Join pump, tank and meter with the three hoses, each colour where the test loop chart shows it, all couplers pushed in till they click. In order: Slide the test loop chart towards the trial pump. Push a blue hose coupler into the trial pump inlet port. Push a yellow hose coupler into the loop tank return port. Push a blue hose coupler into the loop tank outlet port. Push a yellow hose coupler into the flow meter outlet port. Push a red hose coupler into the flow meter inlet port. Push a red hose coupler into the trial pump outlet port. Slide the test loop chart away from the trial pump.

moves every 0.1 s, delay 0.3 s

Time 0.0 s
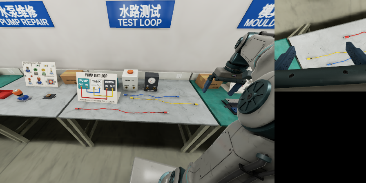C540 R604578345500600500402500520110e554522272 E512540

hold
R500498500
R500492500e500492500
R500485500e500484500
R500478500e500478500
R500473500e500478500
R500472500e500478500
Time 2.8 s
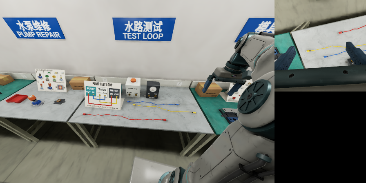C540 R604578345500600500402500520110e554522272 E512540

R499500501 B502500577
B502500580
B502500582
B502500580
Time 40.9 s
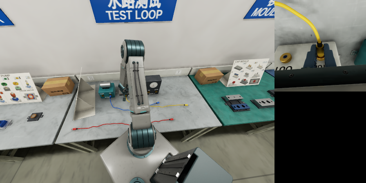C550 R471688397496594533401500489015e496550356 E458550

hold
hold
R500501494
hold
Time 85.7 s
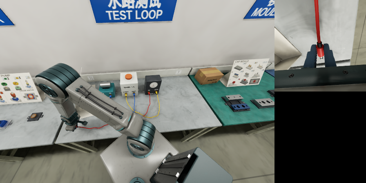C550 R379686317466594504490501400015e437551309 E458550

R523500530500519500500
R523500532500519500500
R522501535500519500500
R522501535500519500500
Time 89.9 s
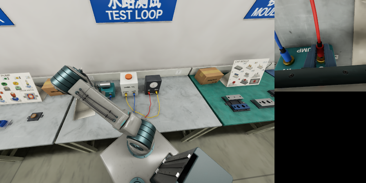C550 R412688390497596529401500489015e433563322 E458550

R499499512
R499499513503500500500
R499499515
R499499514
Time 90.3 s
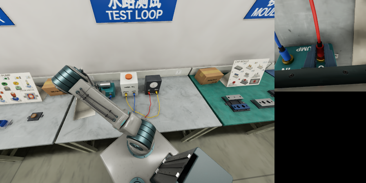C550 R412688391496596529401500489015e434563323 E458550

R499499515
R499499517
R500501502500500500500 B500500500
hold
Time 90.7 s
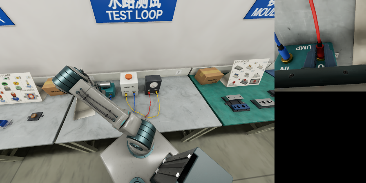C549 R412688392497596529401500489015e433564324 E458550

hold
hold
hold
R500501502
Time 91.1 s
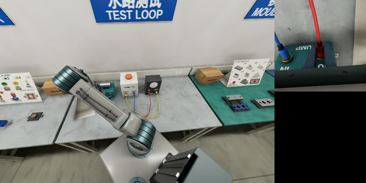C550 R412688392497596529401500489015e433564323 E458550

R500501501
R500501497
R500501495
R501501494
hold
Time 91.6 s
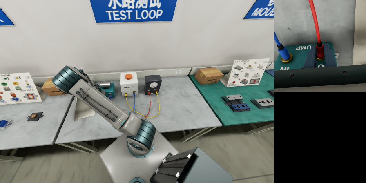C550 R412688391497596529401500489015e433564322 E458550

R501501494
hold
hold
R500501496498500500522
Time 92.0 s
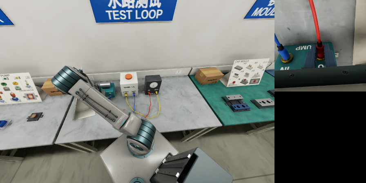C550 R412688391497595530401500489015e433563322 E458550

R500499498
R500491496
R501479496
R497467494498499502500
R492458495496498505500
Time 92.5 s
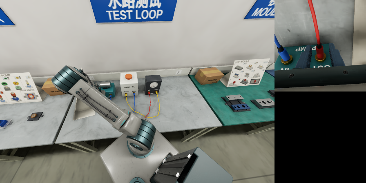C550 R412687391496596529401500489037e434562322 E458550

R485453501493497509500
R481451506491496511500
R478451510490495512500
R477451511490494512508
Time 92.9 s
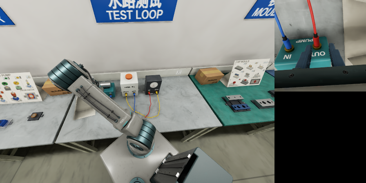C550 R409672389490597524401493487037e442552320 E458550

R476452511490493512500
R475452511490493512500
R474455510490493512500
R473458509490493511500e507506516
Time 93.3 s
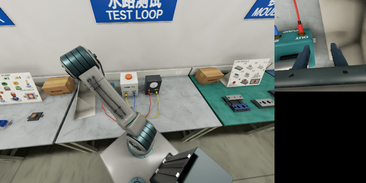C550 R399652393472596509405474481045e454545326 E458550

R472466507491494510500
R472474505492494509500
R475483504494495507500
R480489502495496505500
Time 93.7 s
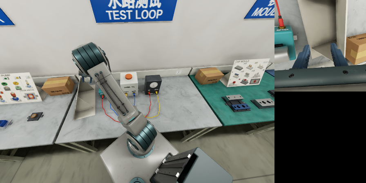C550 R388634397458591493412458477045e457546333 E458550

R487495500
hold
R500500500500500501500
hold
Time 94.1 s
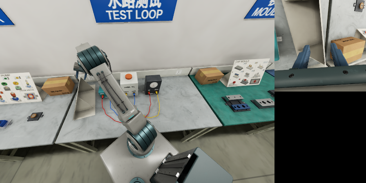C550 R380629397452587484417450476045e456551337 E458550

hold
R494509498501501500500
R488517496502501500500
R485523495
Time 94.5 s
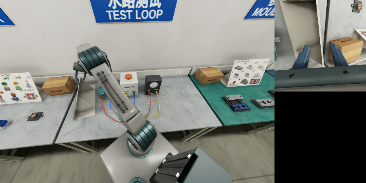C550 R380629398452586484417449476045e456551338 E458550

R486522496
R490518497
R492514497
R495508499
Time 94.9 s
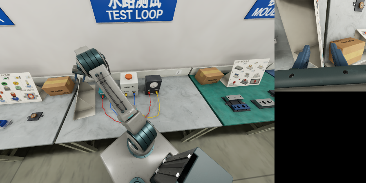C550 R375637396452586486417450476045e453555338 E458550

hold
hold
R501499499500500500460
R501499499500500500460
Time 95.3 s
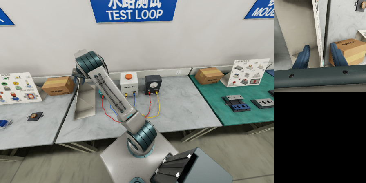C550 R373641395452586486417450476045e451557339 E458550

R500500500500500500460
R500500500500500500488
hold
hold
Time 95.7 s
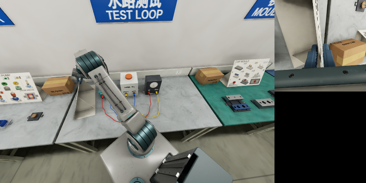C550 R373641395452586486417450476003e451557339 E458550

R504499496500497501500
R509498492500493501500
R514498488500490500500
R516498487500488500500
R516498486500487500500
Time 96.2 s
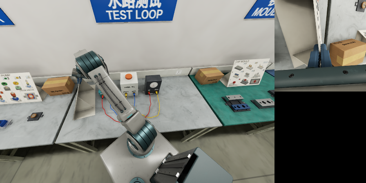C550 R374641394452586485418449474003e452555338 E458550

R516499486499487500500
R515499487499488501500
R515499486500488501500
R514499485500487500500
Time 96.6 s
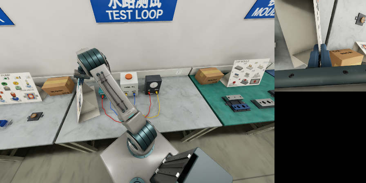C550 R380641389456587477423450460003e455553339 E458550

R513499487500487500500
R512499489499488500500
R513499489499488500500
R513499488500487500500
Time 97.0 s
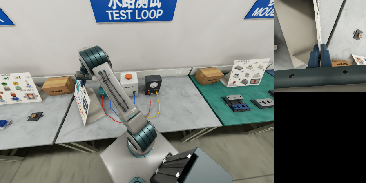C550 R387641383461587469433450445003e458551338 E458550

R513499489500487501500
R514499491499487500500
R515499492499488500500e501499499
R515500492500488500500
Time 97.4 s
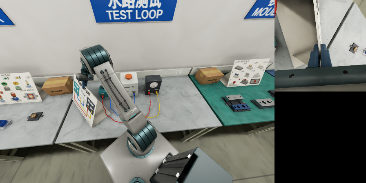C550 R391641379467587463443450435003e459549339 E458550

R514499491500487500500
R515499493500487500500
R515499494500487500500
R516499494500488500500
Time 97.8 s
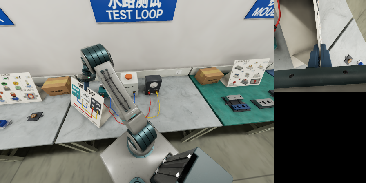C550 R397641375474586457455450426003e460549338 E458550

R515499493500488500500
R514499494499488500500
R514500495499489499500
R511501496500491499500
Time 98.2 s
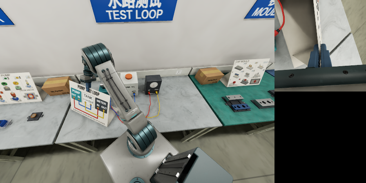C550 R404641372483586453471450418003e462548338 E458550

R509501497500494500500
R505501499500496500500
hold
hold
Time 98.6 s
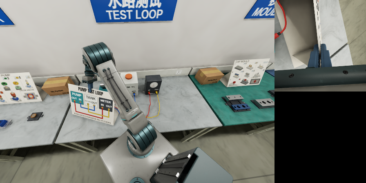C550 R408641370489586451482450416003e462547338 E458550

R500500500500500500500
hold
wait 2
R500500500500500500533
hold
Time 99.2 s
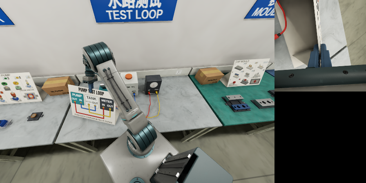C550 R408641370489586451482449416003e462547338 E458550

hold
hold
R500499501
R502493504500499500500
R503485509
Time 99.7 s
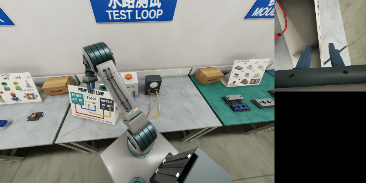C550 R408641370489586451482449416036e462547338 E458550

R504474514
R504466516
R502459511
R499456503
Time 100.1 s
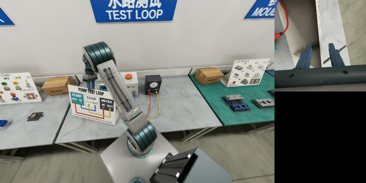C550 R409635373490586451483449415036e463547339 E458550

R497459498
R497465497
R497472498
R498477498
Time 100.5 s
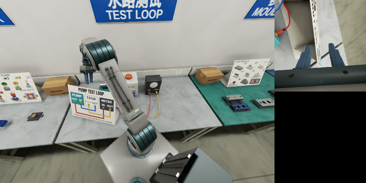C550 R409618376489586451483450415036e466544337 E458550

R499486499
hold
R500500500
hold
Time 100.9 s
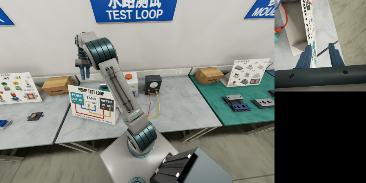C550 R408609375490586451483450415036e467542335 E458550

hold
hold
hold
hold
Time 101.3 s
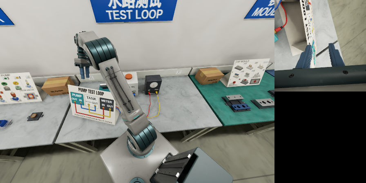C550 R408609375490586451483449415036e467542335 E458550

hold
hold
hold
hold
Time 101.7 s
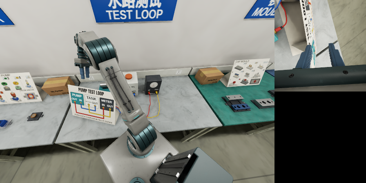C550 R408609375490586451483449415036e467542335 E458550

hold
hold
hold
hold
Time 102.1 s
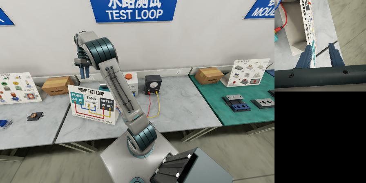C550 R408609375490586451483449415036e467542335 E458550

done
